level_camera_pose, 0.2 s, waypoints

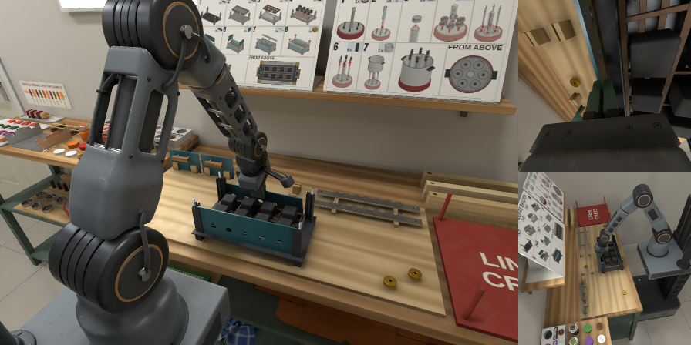R -14 468 664, 11 96 28, -35 30 -89, 3. Base. Camera 560, -1 52 85, 100 3 0
R496617416511596528465530411003 B500500500

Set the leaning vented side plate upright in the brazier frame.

R496610416511595528465530411000
